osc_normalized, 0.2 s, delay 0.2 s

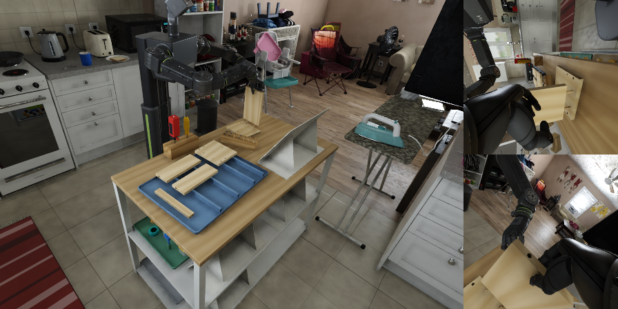R 535 123 1053, 3 8 -100, 29 95 9, 9, tips 13 25 104, 18 47 105, 5 46 103, -10 45 101, -22 44 91. L 515 226 942, 65 -42 -64, 49 87 -7, 12, tips 14 -22 90, 14 -57 92, 5 -36 62, -8 -33 56, -18 -33 50. Base. Camera 977 -1356 1646, -29 77 -57, 92 40 7

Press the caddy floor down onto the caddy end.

[0.000, 0.000, -0.003, -0.012, -0.001, 0.003, 1.00, 0.000, 0.000, 0.000, 0.000, 0.000, 0.000, 0.000, 0.000, 0.000, 0.000, 0.000, 0.000, 0.000, 0.000, 0.000, 0.000, 0.000, 0.000, 0.000, 0.000, 0.000, 0.69, 0.000, 0.000, 0.000, 0.000, 0.000, 0.000, 0.000, 0.000, 0.000, 0.000, 0.000, 0.000, 0.000, 0.000, 0.000, 0.000, 0.000, 0.000]
